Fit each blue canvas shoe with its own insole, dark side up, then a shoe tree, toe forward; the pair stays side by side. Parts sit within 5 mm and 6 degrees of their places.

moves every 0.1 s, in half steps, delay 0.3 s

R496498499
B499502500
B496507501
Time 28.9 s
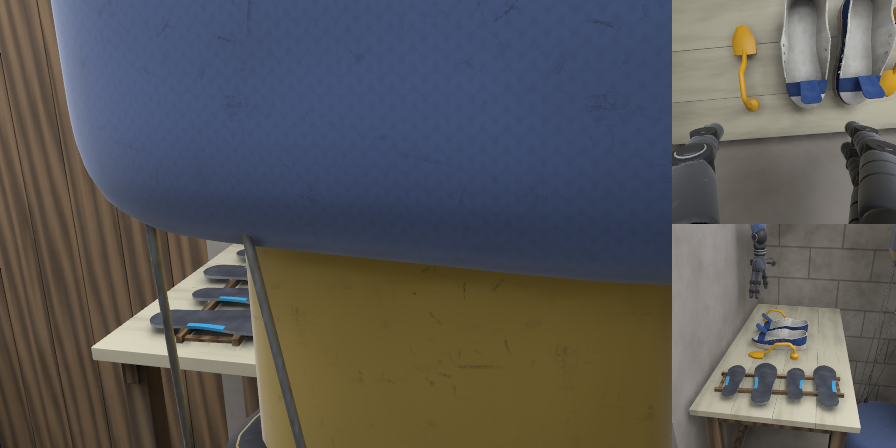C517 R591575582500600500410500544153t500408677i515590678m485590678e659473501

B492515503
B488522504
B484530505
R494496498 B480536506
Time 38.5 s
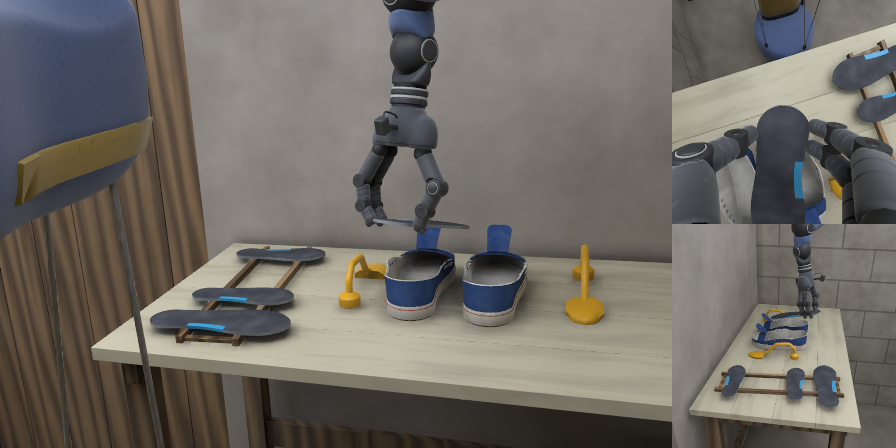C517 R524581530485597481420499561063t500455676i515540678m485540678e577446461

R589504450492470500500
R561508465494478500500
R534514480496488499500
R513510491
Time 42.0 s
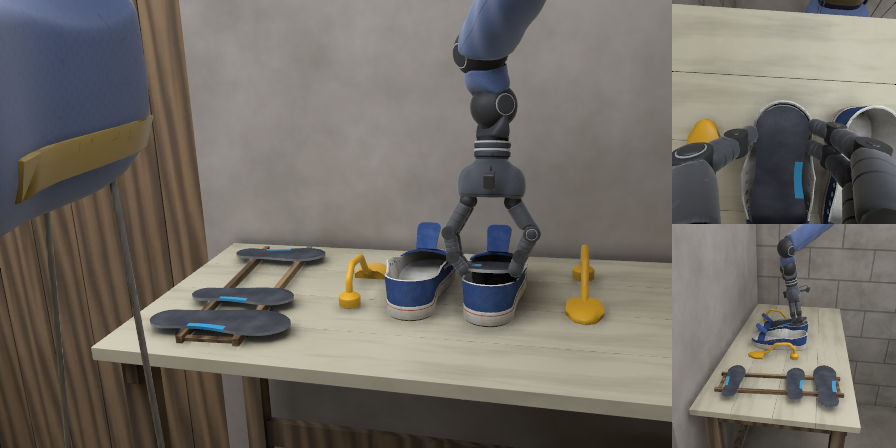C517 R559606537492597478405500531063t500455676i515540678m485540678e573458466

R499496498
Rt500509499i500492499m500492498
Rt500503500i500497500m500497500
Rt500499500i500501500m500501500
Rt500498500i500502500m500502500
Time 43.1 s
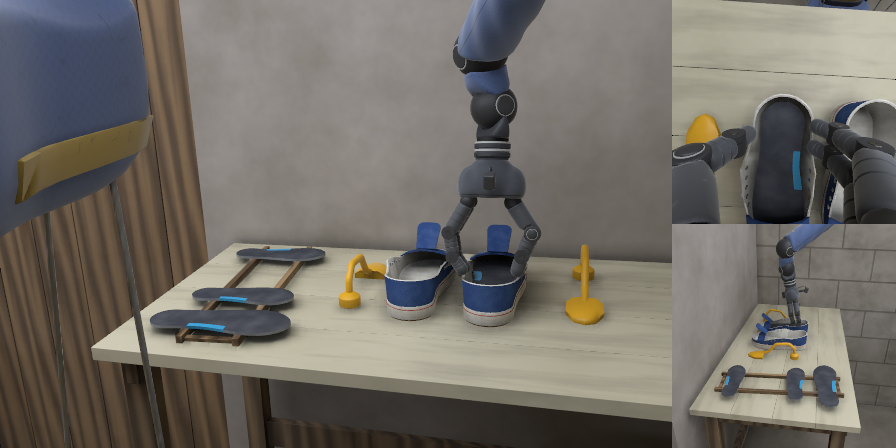C517 R560606538492597478405500531070t500451677i515544678m485543679e572459467

hold
R497480497t500492500i500509500m500509500
R490462497500502500500t500489500i500512500m500511500e501482502
R459452499502512499500i500510500e507478496
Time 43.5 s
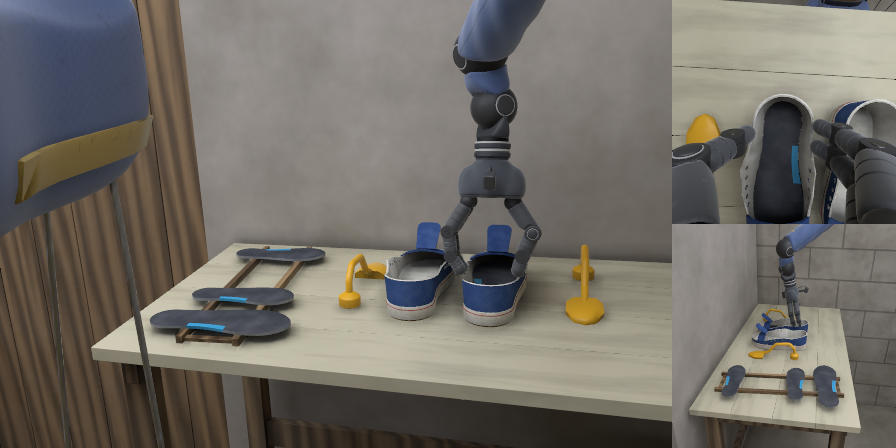C517 R560606538492597478405500531074t500451677i515547678m485547679e572459467

R423456502502524499500m500505499e505488495
R396468500504532499500e505500495
R386478500505534497500e503516497
R380486500505536497500e497520503
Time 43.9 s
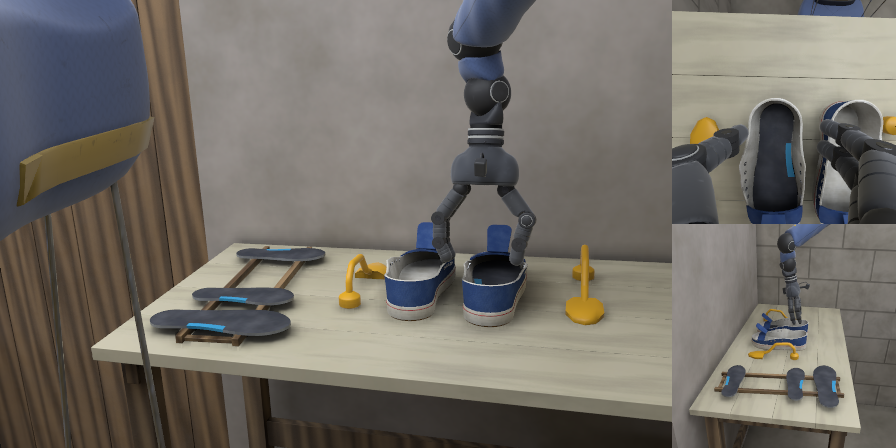C517 R554599538492598480407500537094t500441677i515558678m485557679e574454465

R378492500505538497500
R379492502504536499500
R378494500504536499500
R380494500505536497500e477524525
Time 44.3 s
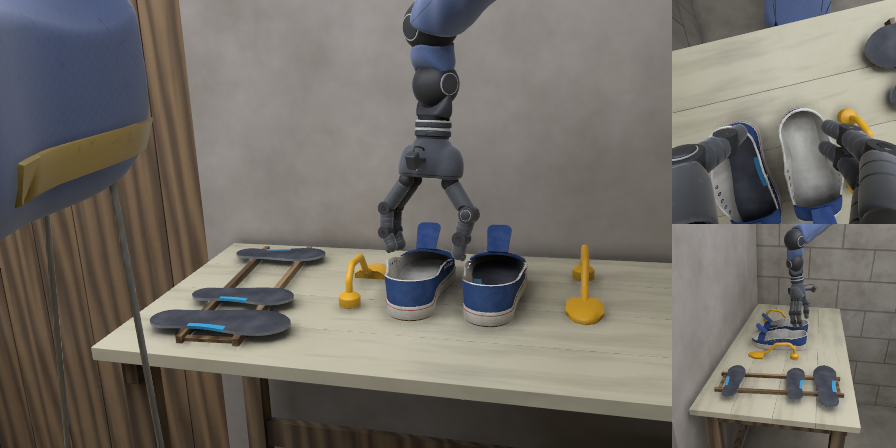C517 R530596539490598486420500559096t500440677i515558678m485559678e575455464

R378496500504538495500e468522533
R377494501503538497500e463524537
R380498500503536497500
R382498501503536497500
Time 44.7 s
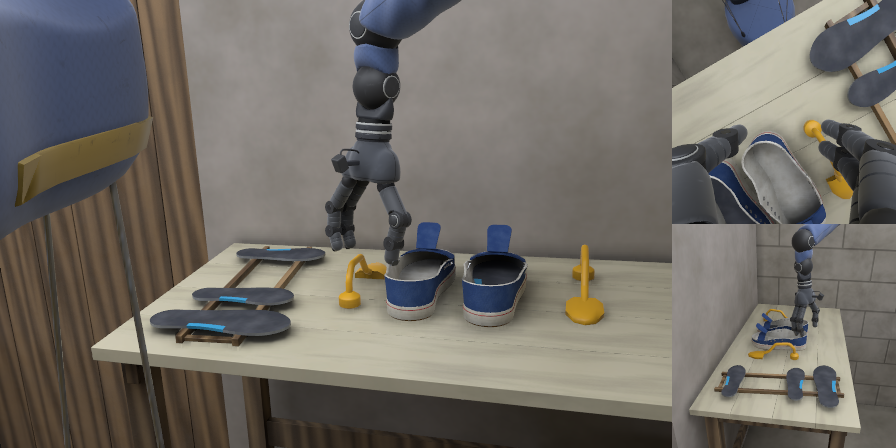C517 R505595539489599492439500579096t500440677i515558678m485559678e572460467

R382498501504536495500
R382498501504536495500e439526549
R384500499502534494500e432524552
R387500502502534494500e428526551
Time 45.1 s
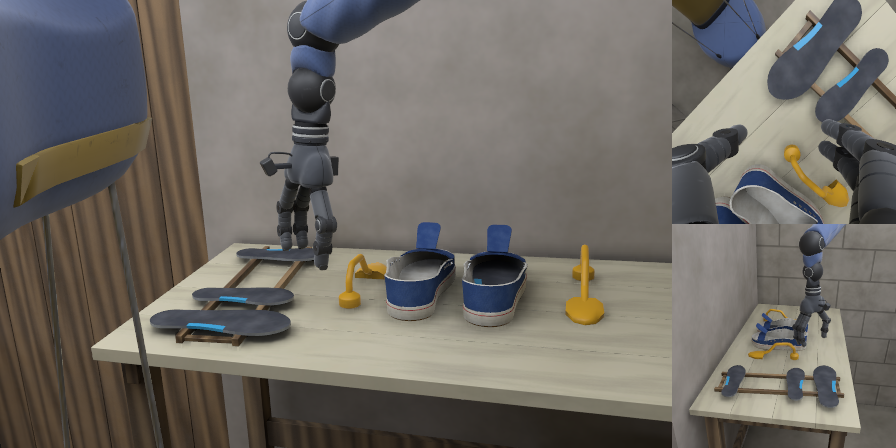C517 R480595540491600496462500593096t500440677i515558678m485559678e563465476

R388502500501534496500e424526550
R390504501501532496500
R392504501502532494500
R394508500502532494500
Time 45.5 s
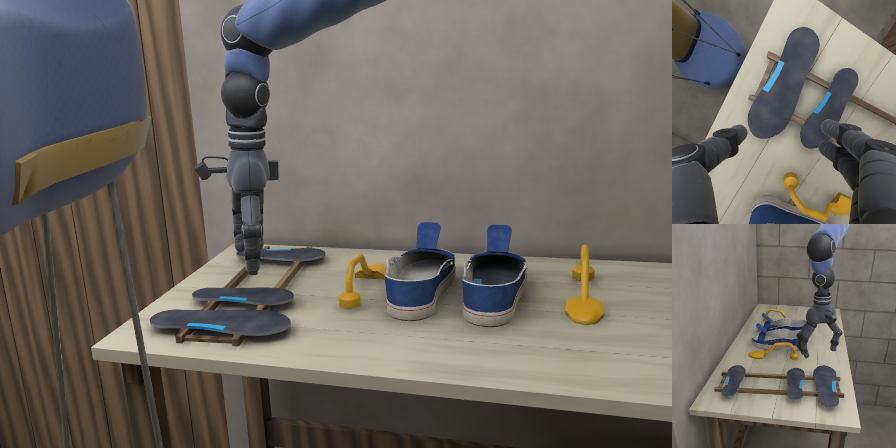C517 R456595541494600499487500599096t500440677i515558678m485559678e548471487

R397514499500530494500e408530541
R413528499499526496500e417534531
R434542500501520496500e433538519
R463548498501510498500e461536506
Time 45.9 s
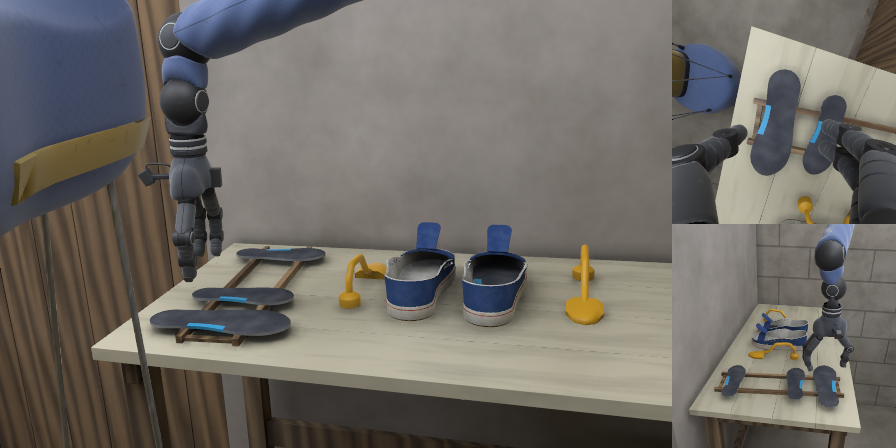C517 R434597541498600500511500599096t500440677i515558678m485559678e531477497

R488540499
R498522499
hold
R498498499
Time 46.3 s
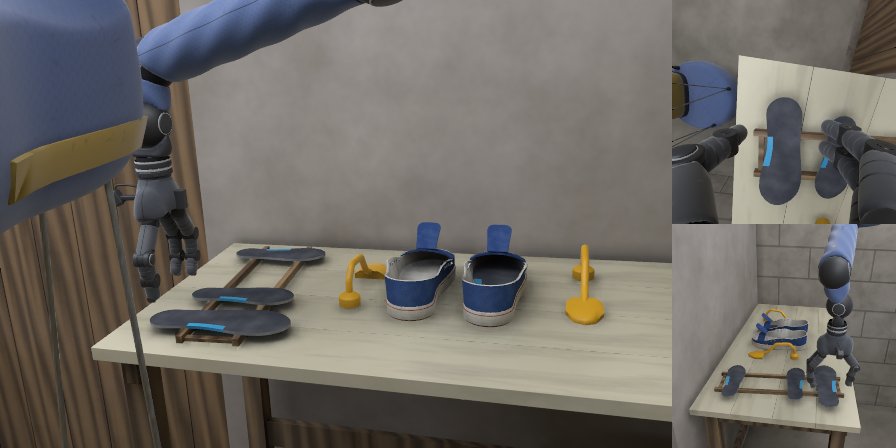C517 R423606541500600499523500597096t500440677i515558678m485559678e516484501

hold
R498500499t500505500i500497500m500495500
R498512499t500506500i500496500
R497528497i500496500m500494500
R497544497i500496500m500495500
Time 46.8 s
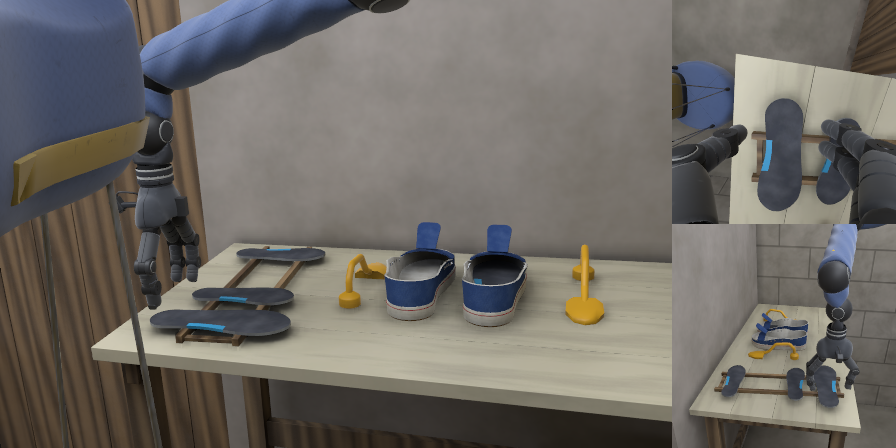C517 R423608541500600500523500597096t500440677i515558678m485559678e515486501

R497552497t500504500i500495500m500495500
R497548497t500504500m500495500e491528493
R496536499502502501500t500505500i500495500m500495500e493518496
R496518499t500505500i500495500m500495500
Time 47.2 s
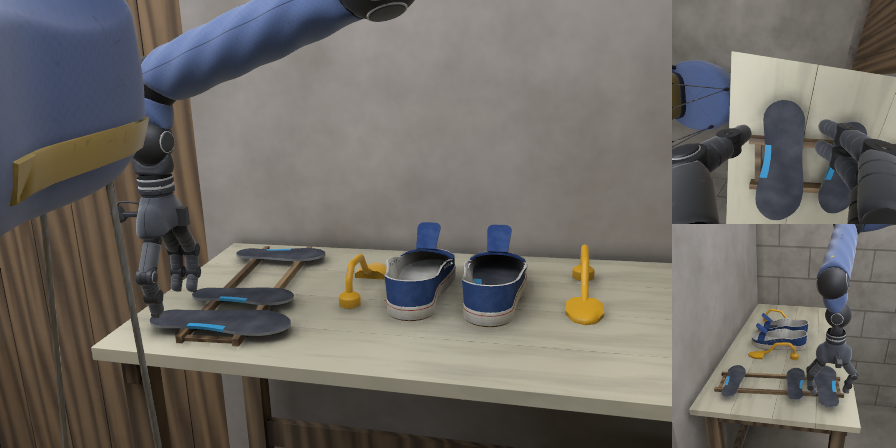C517 R423614541500600500523500597086t500446677i515554678m485553678e514489500

Rt500505500i500495500m500495500
Rt500505500i500495500m500495500
Rt500505500i500495500m500495500
Rt500505500i500495500m500495500
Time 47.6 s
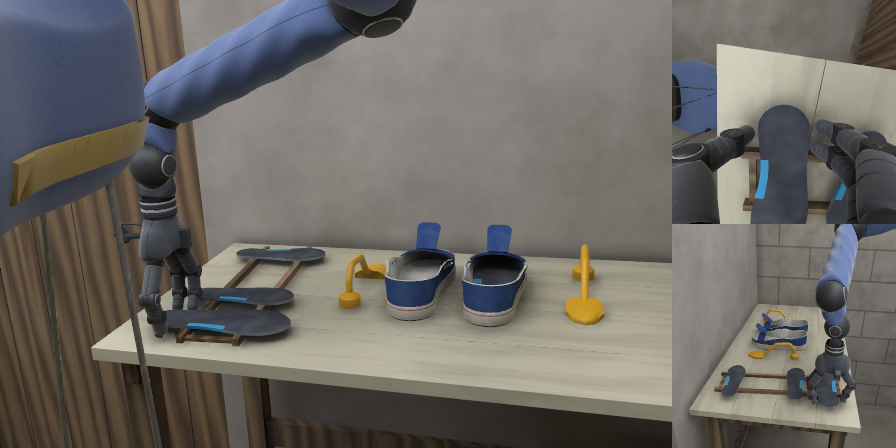C517 R422622541500600500524500597075t500451677i515549678m485547678e512494499

Rt500499500i500495500m500501500
Rt500499500i500495500m500501500
Rt500502500i500499500m500498500
Rt500509499i500497499m500494500
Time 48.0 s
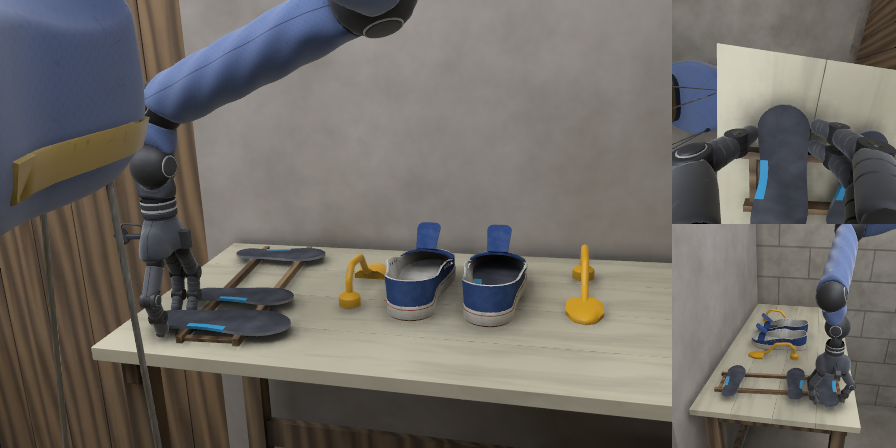C517 R422622541500600500524500597066t500455677i515543678m485544678e513494499

Rt500514498i500493499m500491499
Rt500514497i500491498m500490498
Ri500490498m500489498
R498496499
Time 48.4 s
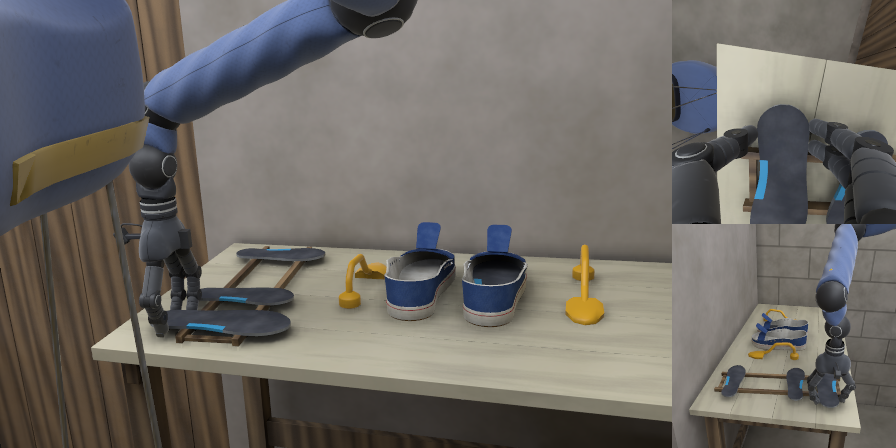C517 R422622541500600500524500597065t500455677i515542678m485543678e513494499

R498480499
R499460498
R503428497500496500500
R507402496499492502500e531444507
R524388494499486502500e549428501
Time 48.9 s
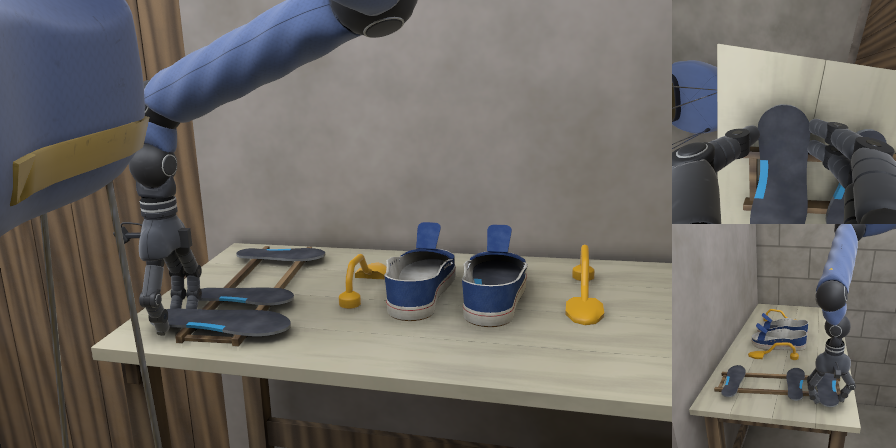C517 R422621541500600500524500597063t500457676i515541678m485543678e513493499

R541388486499478504500e565428491
R565398481498466506500e590432473
R588414474500454508500e607436457
R605436471497446512500e618444441
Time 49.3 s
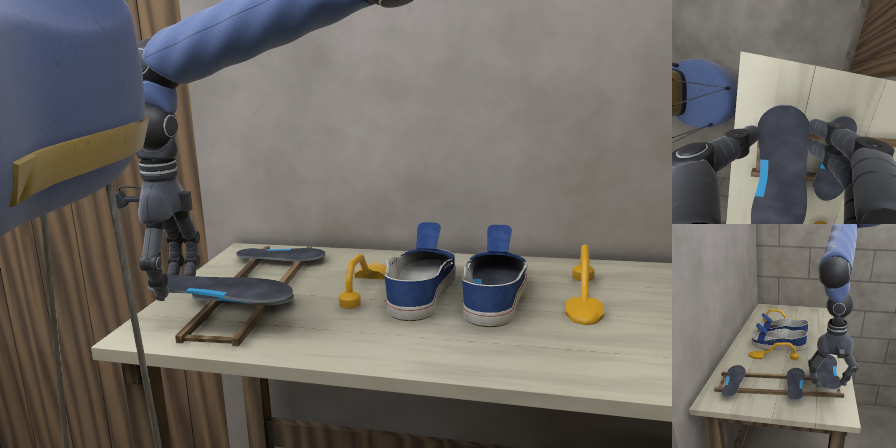C517 R425603540498600501518499598063t500457676i515541678m485543678e520482500

R618452470497442512500e619456429
R624472472495442511500e612464423
R628484473493442511500e597470425
R629492475493442511500e584470430
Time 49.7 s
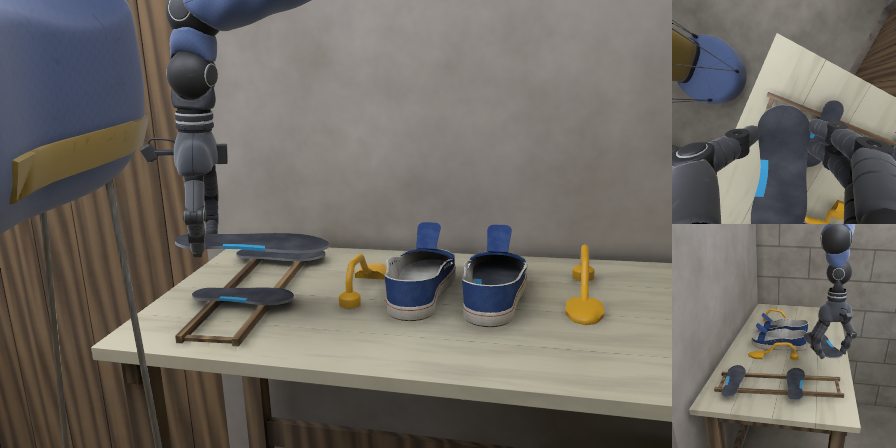C517 R443585536492600500487499599063t500457676i515541678m485543678e542468491

R628496479491444510500e569474436
R627498483492446508500e554470448
R624500486492448506500e538472461
R619498489492452506500e526472474
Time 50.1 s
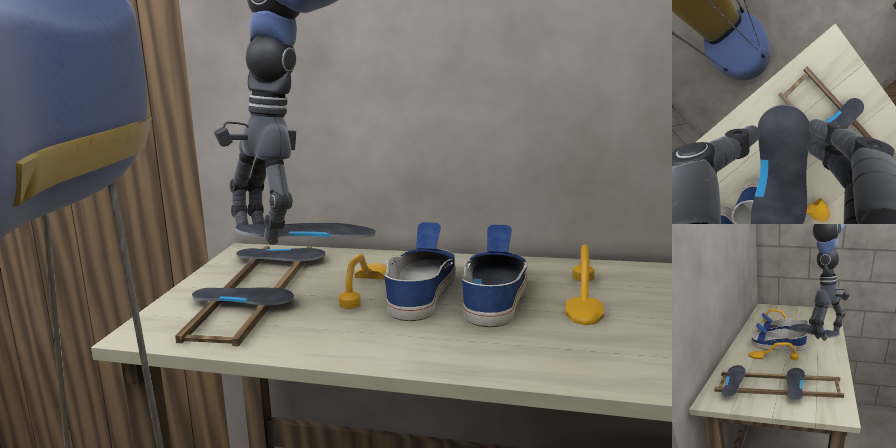C517 R469581530485599492447499585063t500457676i515541678m485543678e563461476

R619500491491454504500
R611504495491454504500e499460502
R602504497491458502500e489452516
R572508501494470500500e485470519
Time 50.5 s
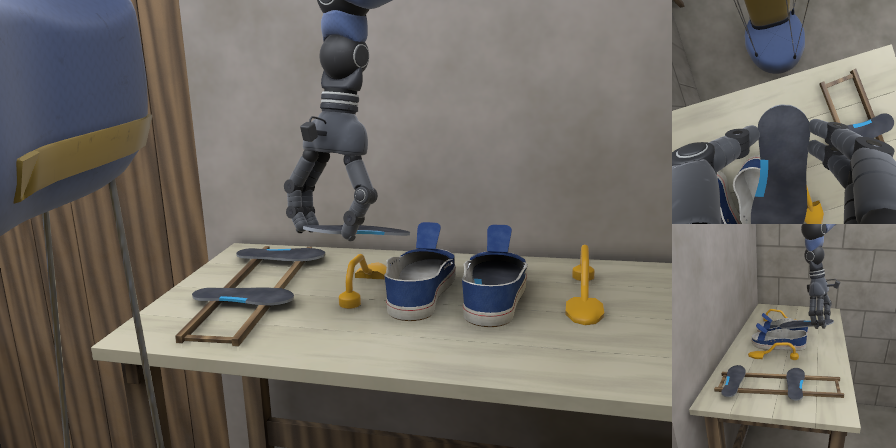C517 R496581527484597481419498559063t500457676i515541678m485543678e573454466

R540516499496484499500e488494515
R513512497499494498500
hold
hold
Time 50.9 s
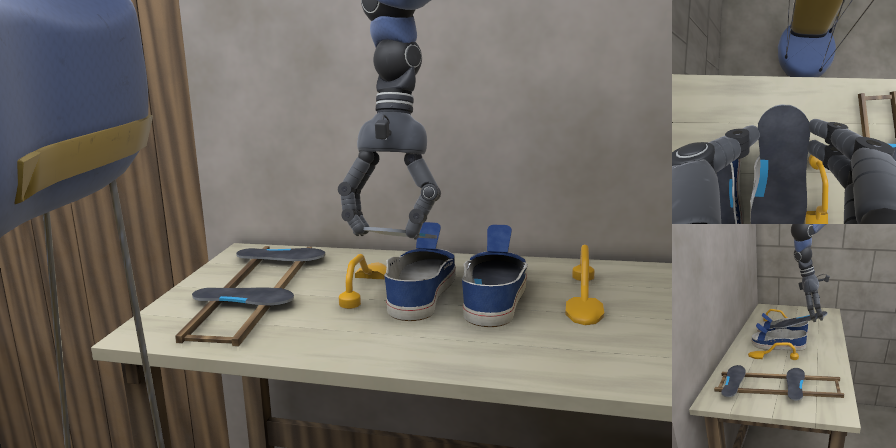C517 R518583526488595472406498534063t500457676i515541678m485543678e573446467

hold
R499512504502498499500
R501528511505498497500
R502544515505500497500
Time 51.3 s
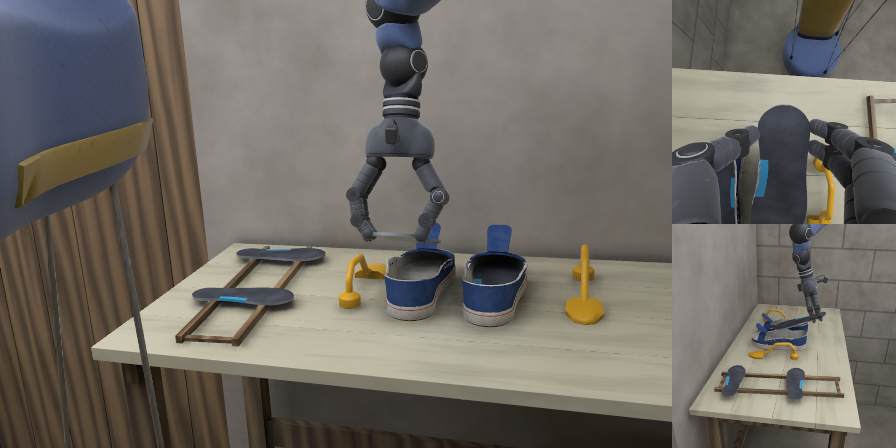C517 R520585526489595471405499531063t500457676i515541678m485543678e572446468

R501548519505500497500
R504542524505498497500
R505534526505498497500
R509526527505500497500
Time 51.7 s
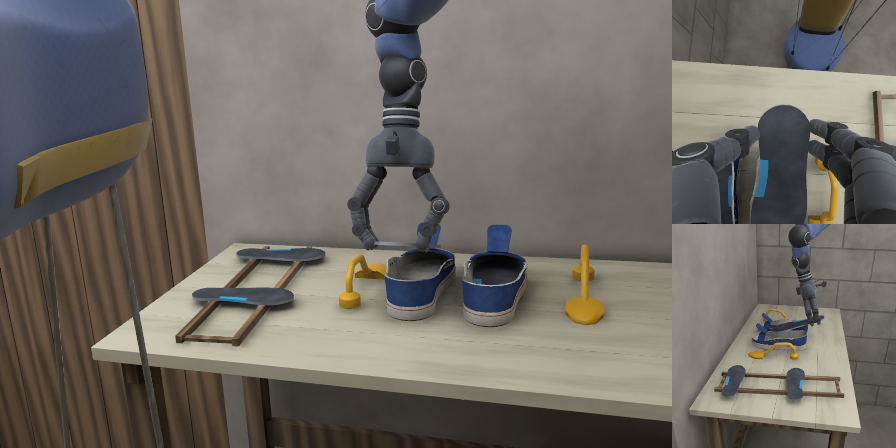C517 R520590528490596472405499531063t500457676i515541678m485543678e571450469

R509520527505500497500
R507514527504500499500
R507512527e481508517
R509510527e481512517
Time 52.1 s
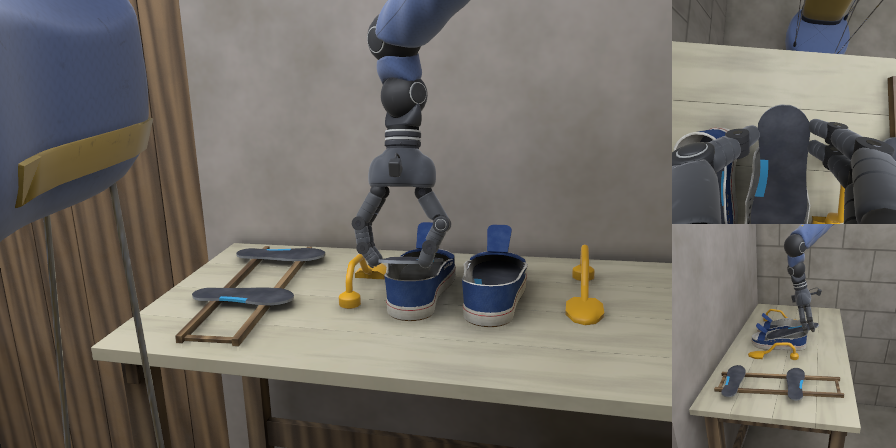C517 R522599534492596475405500530063t500457676i515541678m485543678e567455473

R507508527502500499500e481514517
R508508525e481516517
R508506525e478508519
R507508521e482516514
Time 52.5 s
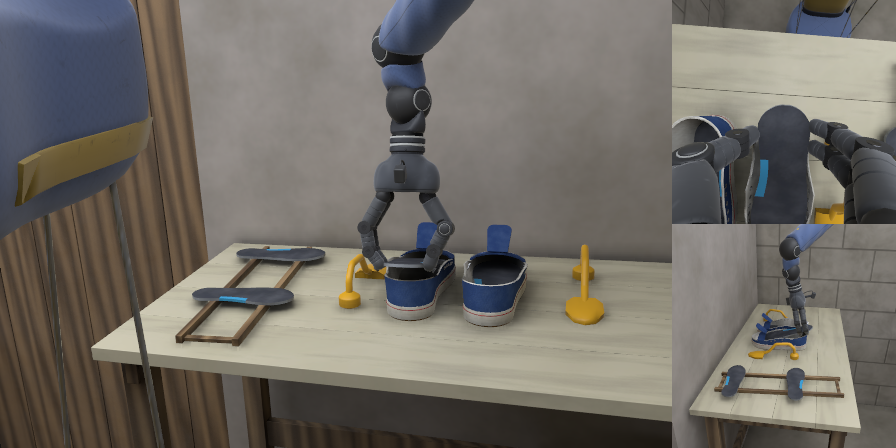C517 R524602540492597476405500530063t500457676i515541678m485543678e564457476

R505504520e482514514
R503504518502500499500e484512514
R502504515
R502502507
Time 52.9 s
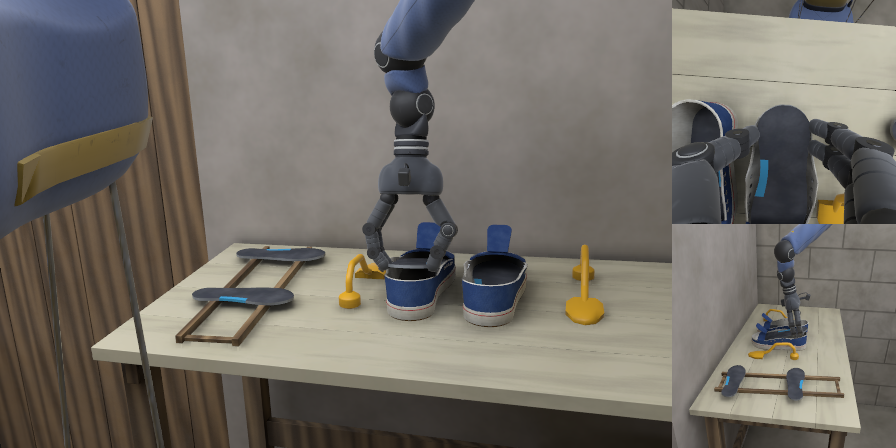C517 R527605545492597476405500530063t500457676i515541678m485543678e560459479

hold
hold
hold
Rt500506499i500495499m500495499
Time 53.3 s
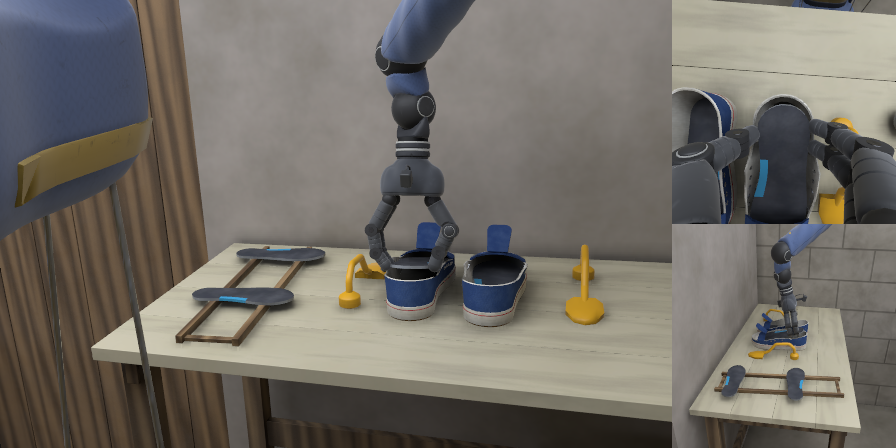C517 R528606549493597477405500530063t500457676i515541678m485543678e558460480

Rt500500499i500499500m500499500
Rt500499500i500502500m500502500
Rt500498500i500503500m500503500
Rt500497500i500504500m500504500
Rt500497500i500504500m500504500
Ri500504500m500502500
hold
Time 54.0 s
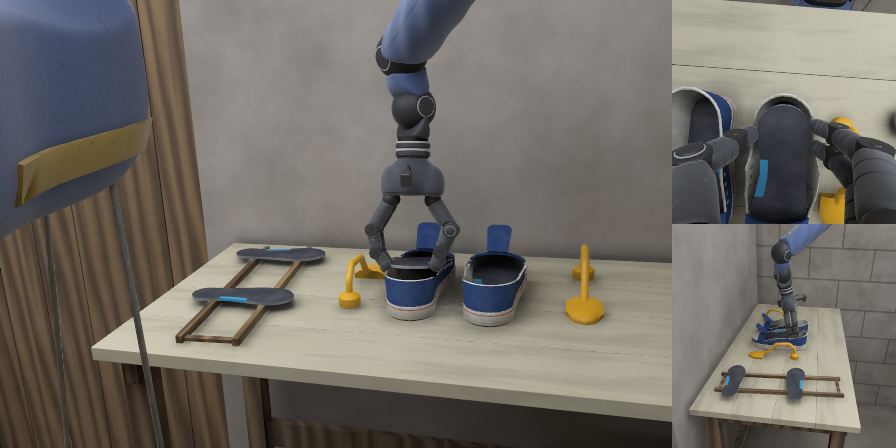C517 R528606549493597477405500530067t500454676i515543678m485545678e559460480

hold
hold
R496480499t500509500i500491500m500492500
R494462500t500512500i500488500m500488500
R480442513504500499500t500512500i500488500m500488500
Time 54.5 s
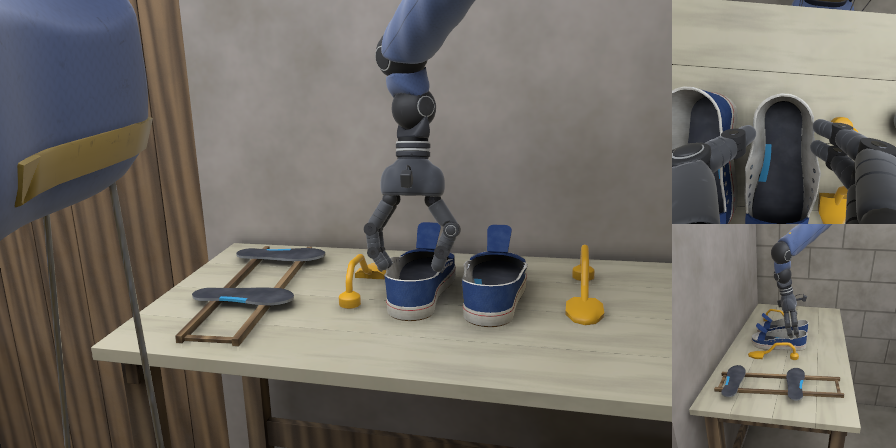C517 R528606549493597477405500530074t500452676i515547678m485547678e559460480

R459436528511500497500t500506500i500494500m500494500
R435450548518500495500t500503500
R418474558521500493500t500502500i500497500m500497500e470490527
R415492562521500493500t500502500i500498500m500498500e460498533
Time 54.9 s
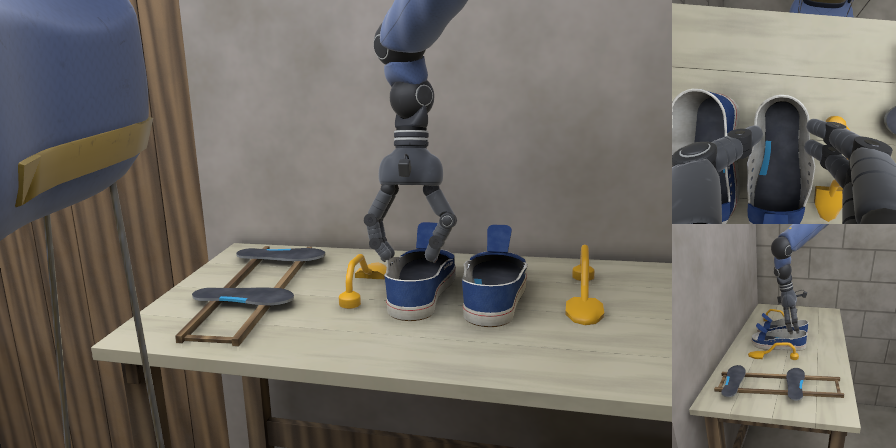C517 R526600550493597479405500530053t500462676i515537678m485538678e560456480

R421502559521500493500t500506499i500495499m500494499
R446514537516500496500t500501500i500499500m500499500
R472518517511500499500t500504499i500496499m500496499
R493512504t500500501i500499501m500499501
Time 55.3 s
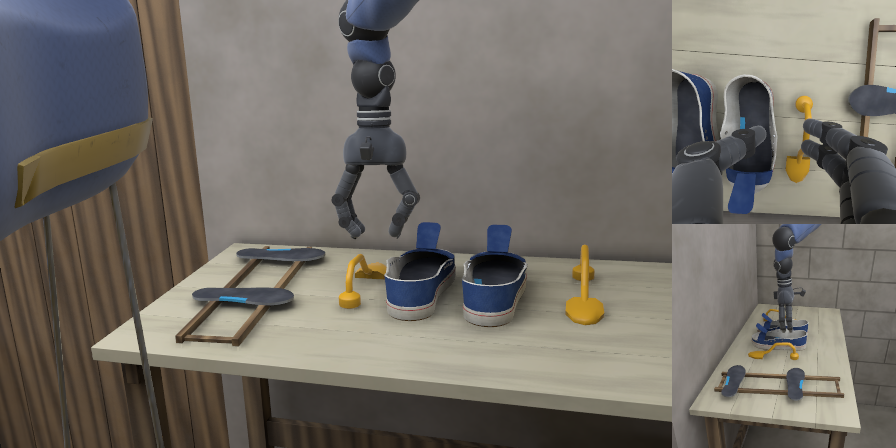C517 R511593562498600492405500530046t500465676i515534678m485534678e555452484

Rt500503500i500498500m500498500
Rt500499501i500501501m500501501
R497498497i500500501m500499500
Ri500500501m500500501
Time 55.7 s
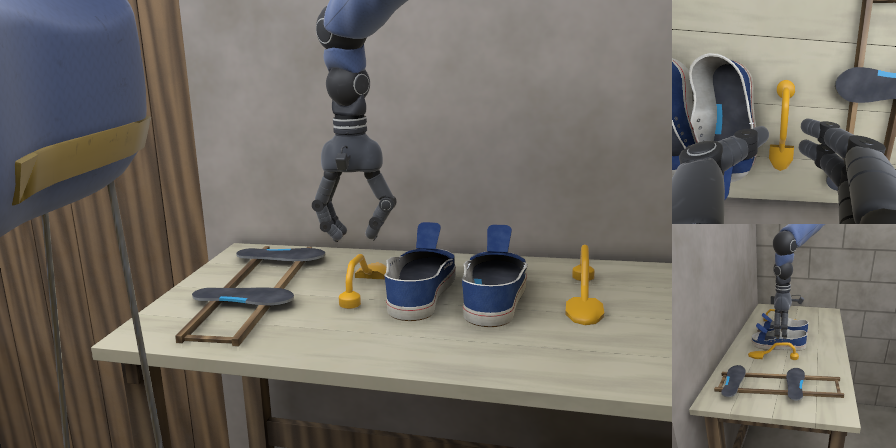C517 R504596568500600500405500530039t500469676i515531677m485531678e552455486

Ri500499500m500499500
R499506498501500498500t500505500i500493499m500494500
R499518498
R497534497t500505500i500494500m500494500
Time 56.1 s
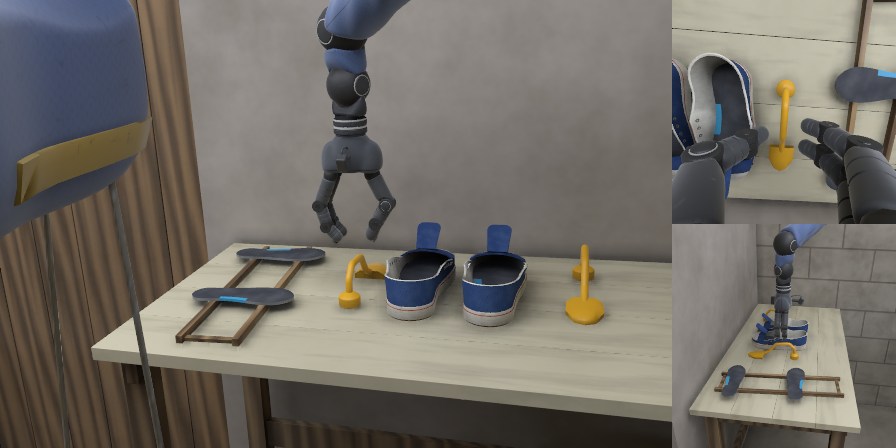C517 R504597568499600500405499530040t500468677i515531679m485531678e552455486

R497544497t500505500i500495500m500494500
R496546499501500498500t500505500i500495500m500494500
R496538499t500505500i500495500m500494500
R496524499t500505500i500495500m500494500
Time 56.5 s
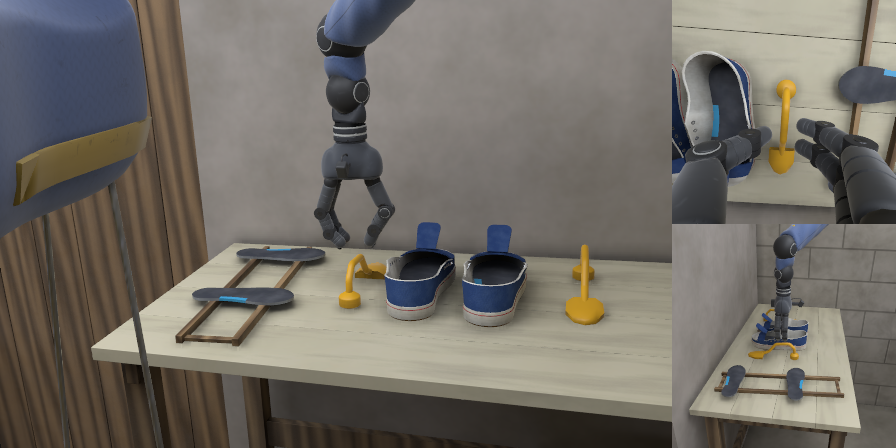C517 R504601568500600500405500530030t500473677i515525678m485525678e551458487

R499510498t500505500i500495500m500494500
Rt500505500i500495500m500494500
R499496498t500505500i500495500m500494500
Rt500500499i500495500m500499500
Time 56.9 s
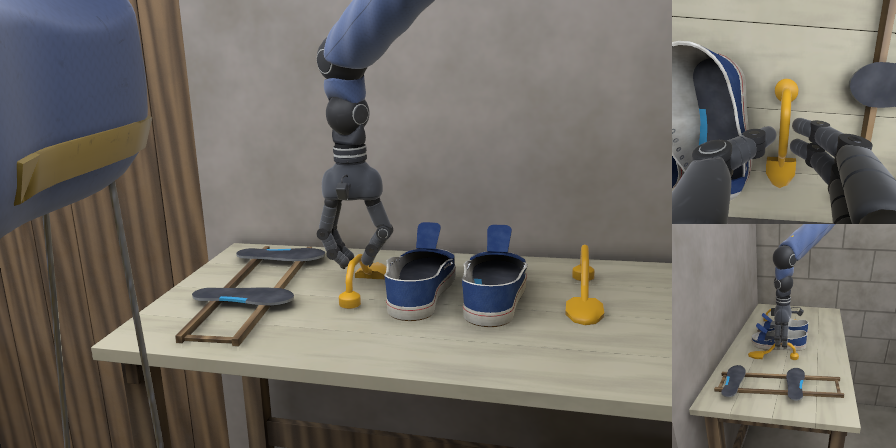C517 R504609568501600500405501530018t500479677i515519678m485518678e549464488

Rt500502499i500499499m500497499
Rt500509496i500494497m500492496
Rt500517493i500490495m500487494
Rt500521491i500486494m500484493
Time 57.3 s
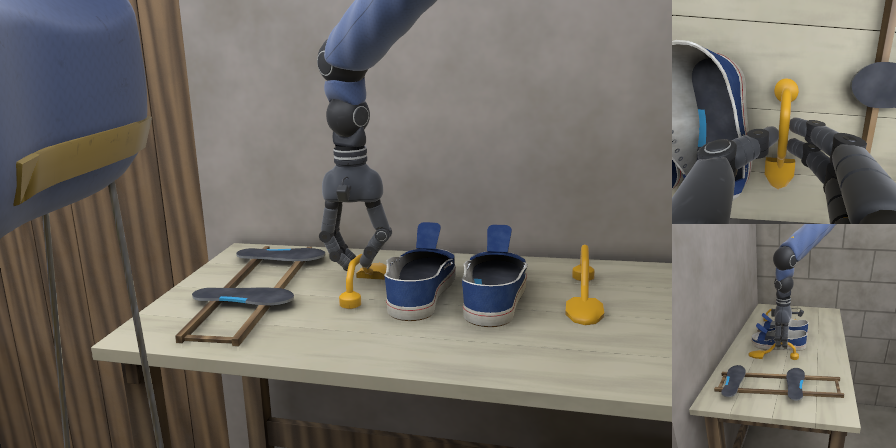C517 R504610568501600500405501530010t500482677i515515679m485515679e549464487

hold
hold
R498478499e496490505
R498454499e504472501
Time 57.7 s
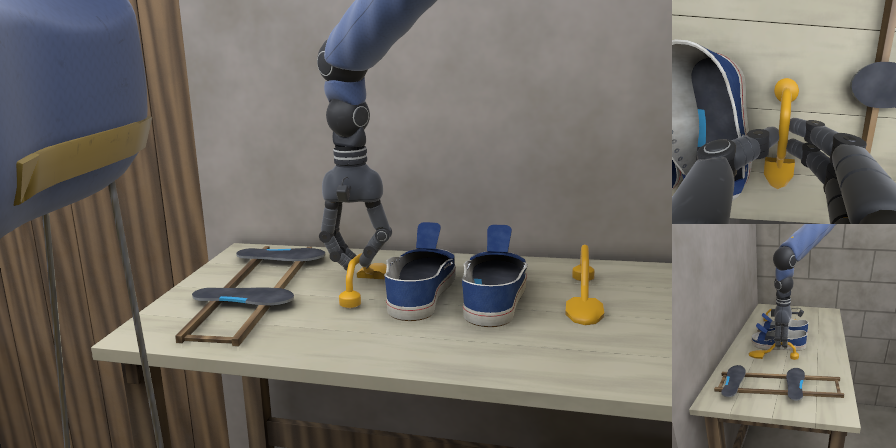C517 R504610568501600500405501530008t500484676i515514677m485513678e549464488

R501420496e513450497
R507396491498500499500
R518380486496500501500
R534386476493500502500
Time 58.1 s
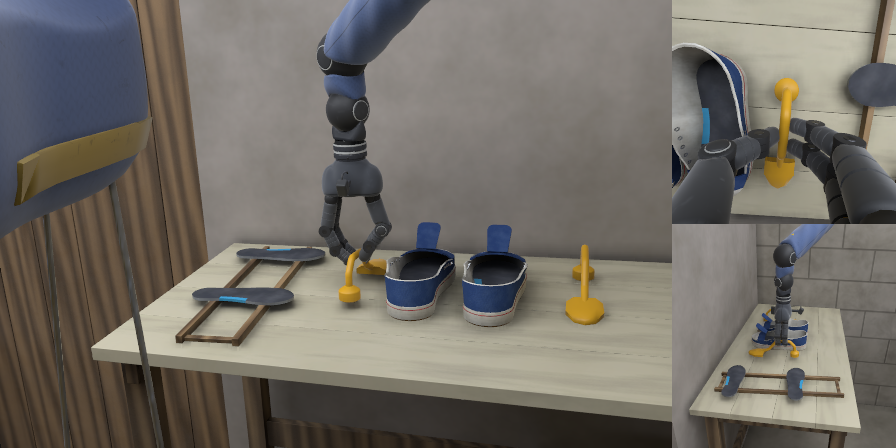C517 R504606568501600500405501530007t500484676i515514677m485513678e550461487

R554396463491500504500e543438464
R572412451488500505500e548446455
R589436441486500505500e549460451
R597460433484500504500e547476451
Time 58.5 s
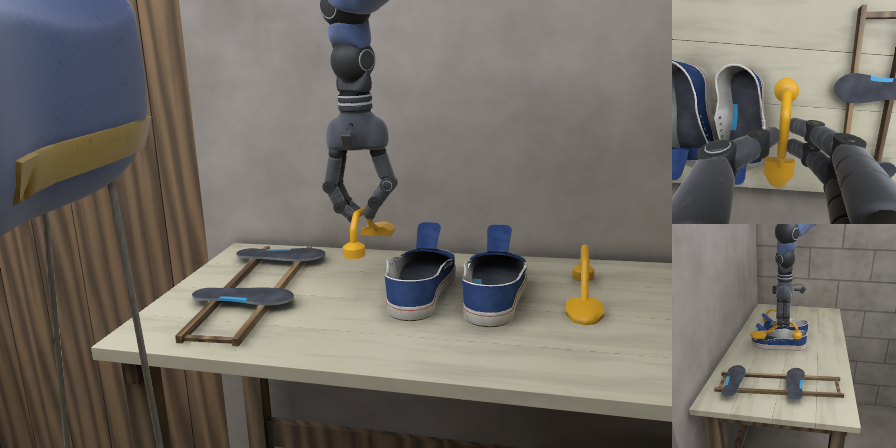C517 R509583565500600499405501530007t500484676i515514677m485513678e557446482

R600480432482498505500e541490455
R598492431482498505500e536498460
R595502433484498504500e530504465
R594504437484498504500e524506471
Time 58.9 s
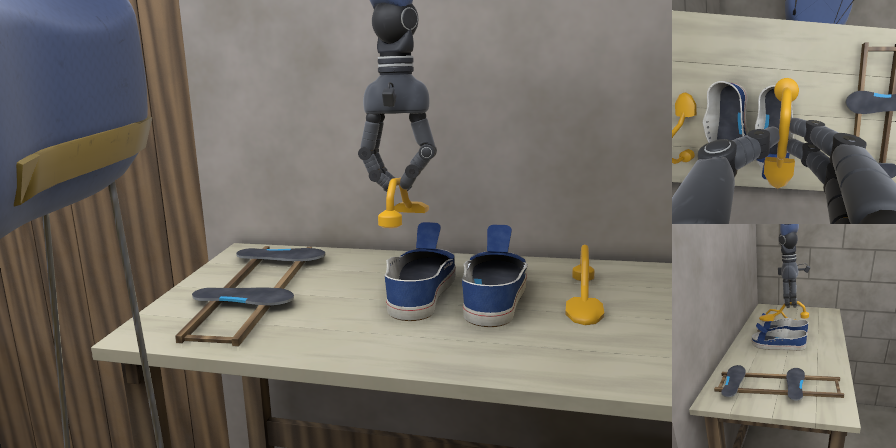C517 R526570553497599491405500530007t500484676i515514677m485513678e569436471

R587514439484500504500e515512481
R574522450487500503500
R544534467
R514534487
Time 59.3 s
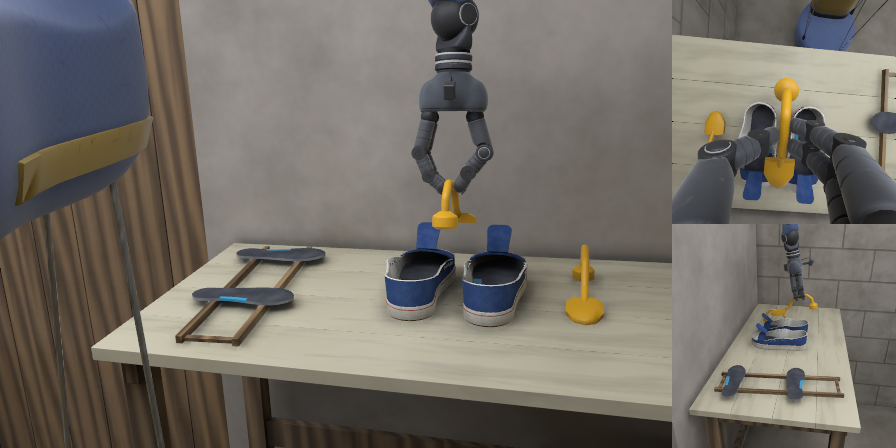C517 R547570539493598479404499528007t500484676i515514677m485513678e577436461

R497524495
R496506501
hold
hold
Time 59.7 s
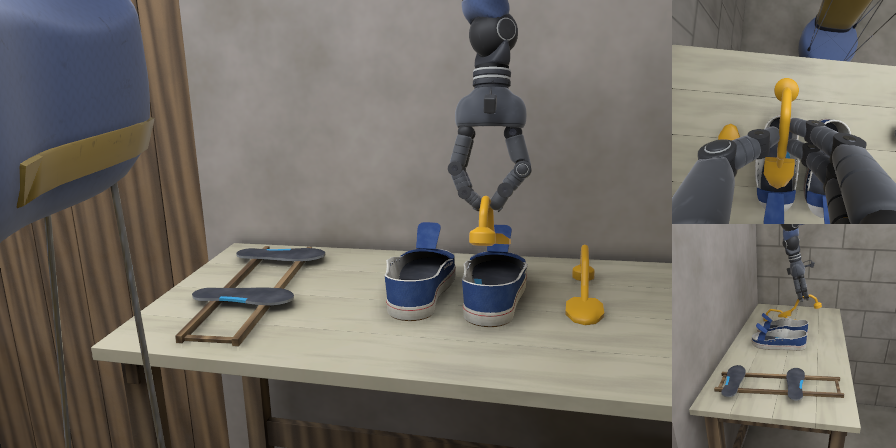C517 R558577531491596474404499528007t500484676i515514677m485513678e579439459

R501514504502500499500
R503532511504500499500
R505546520504500499500
R506548524507500498500
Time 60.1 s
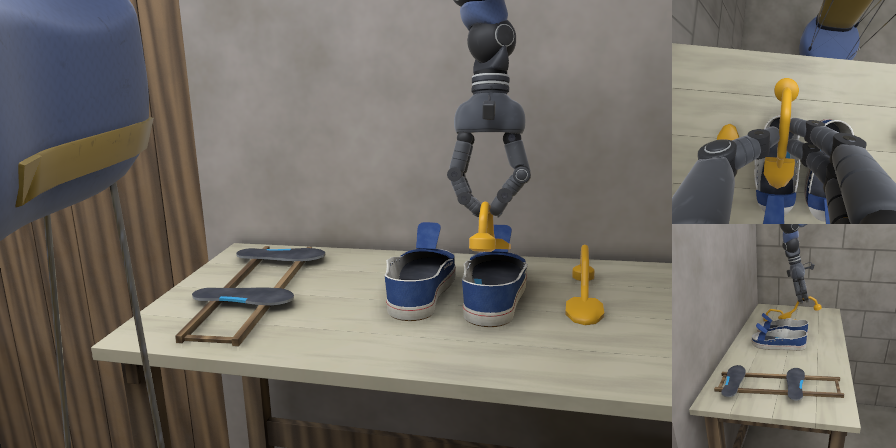C517 R557578532492596474404499528007t500484676i515514677m485513678e578440460

R509540529
R509528534505500497500e475526530
R507518535e473520530
R508516531505500497500e476520527
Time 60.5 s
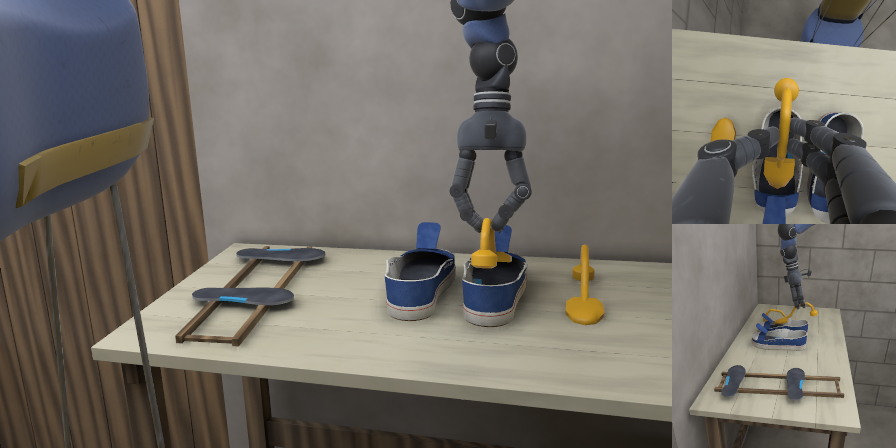C517 R559587536492597476404499528007t500484676i515514677m485513678e576446462

R505514526507500498500
R506510522511500497500
R501518511511500497500
R501514502514500495500
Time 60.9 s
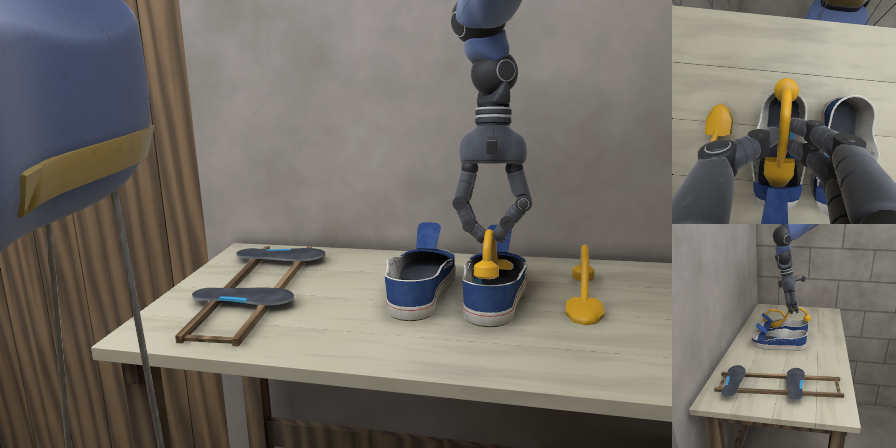C517 R561593543493597479404500528007t500484676i515514677m485513678e572450468

R497514497514500495500
R494514492514500495500
R494514492513500497500
R494512492511500497500
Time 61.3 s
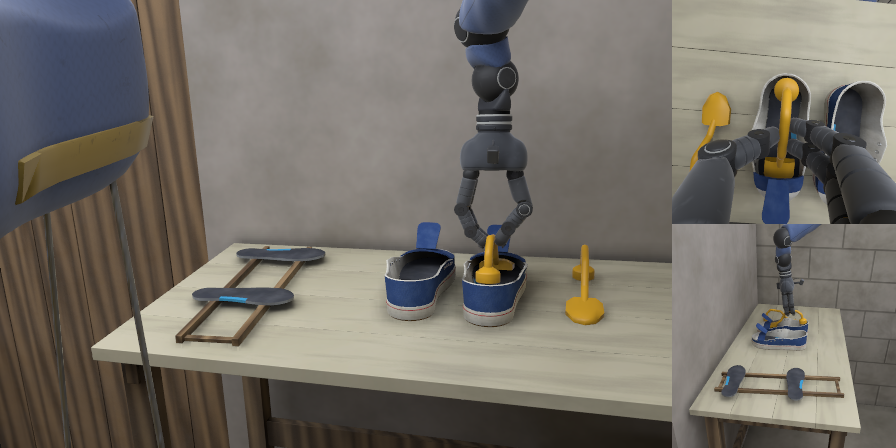C517 R563597547495599486404500528007t500484676i515514677m485513678e574452466

R496512493511500497500
R496512493511500497500
R496510491509500496500
R494508492509500496500
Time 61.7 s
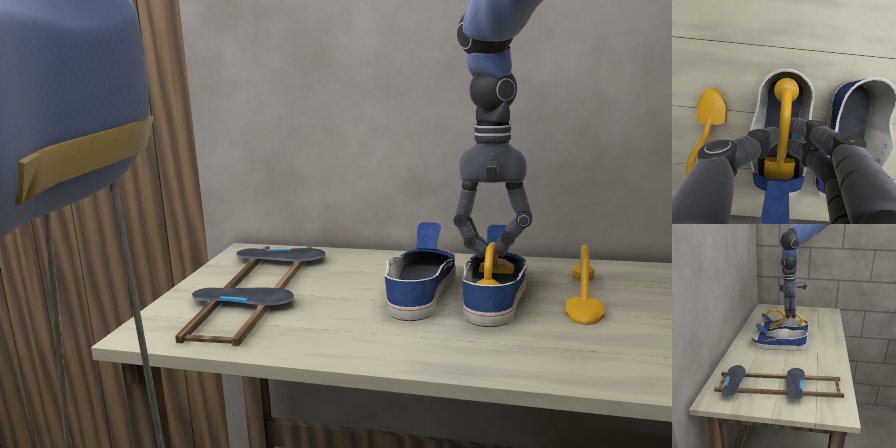C517 R562600546498600494404500528007t500484676i515514677m485513678e578453460

hold
hold
hold
hold
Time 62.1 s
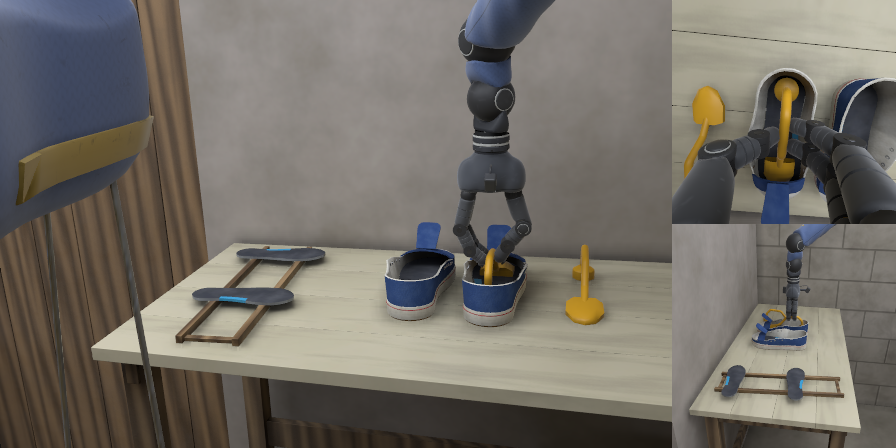C517 R562603545501600501404500528007t500484676i515514677m485513678e581454456

Rt500509496i500493497m500492497
Rt500499500i500499500m500499500
Rt500499500i500501500m500501500
Rt500498500i500503500m500503500
Rt500497500i500504500m500504500
